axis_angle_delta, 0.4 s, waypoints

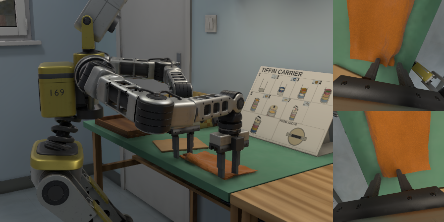R 407 -347 20, 0 2 -100, 94 34 0, 42. L 330 -133 19, 1 -2 -100, -94 -35 0, 44. Base. Camera -35 -1438 446, 23 95 -20, 97 -23 -1

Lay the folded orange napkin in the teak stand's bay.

right position: 0.0 0.0 0.8; rotation: -0.97 0.23 0.07 0.1; gripper: 4.5
left position: 0.0 0.0 0.8; gripper: 4.5
base: 0.0 0.0 0.0
